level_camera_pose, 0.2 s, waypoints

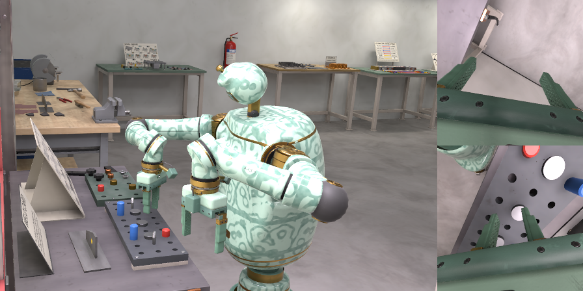R -178 635 1649, 0 100 -1, -40 -1 -92, 39. L -6 532 1198, 1 100 0, 66 0 -75, 110. Base. Camera 728, 1 25 97, 100 -6 0
R455659662500600499460499408039 L498633550501600500566500425110 B500500500

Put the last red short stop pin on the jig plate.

R446657675500600500460500409039 L498633549
